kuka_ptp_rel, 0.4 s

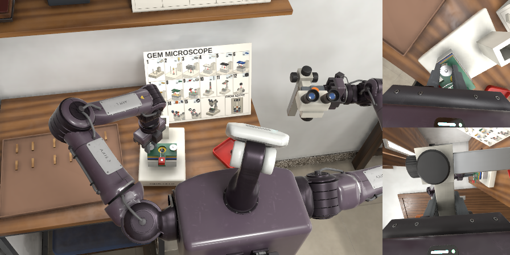R joints 39 80 -34 80 -64 79 119, 483 -347 345, 15 99 0, 0 0 -100, 30. L joints 116 31 -129 103 -61 16 -162, 486 163 136, 0 0 -100, 64 -77 0, 23. Torso joints 829. Base. Camera -357 224 1404, 58 -14 -81, -17 -98 4

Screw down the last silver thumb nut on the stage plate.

R: PTP_REL {A1 -0.20, A2 -0.08, A3 0.33, A4 0.06, A5 -0.13, A6 -0.15, A7 0.00}
R: GRIP(0.0)
L: PTP_REL {A1 -5.39, A2 3.17, A3 7.66, A4 -1.03, A5 -6.46, A6 -3.52, A7 46.48}
L: GRIP(38.1)
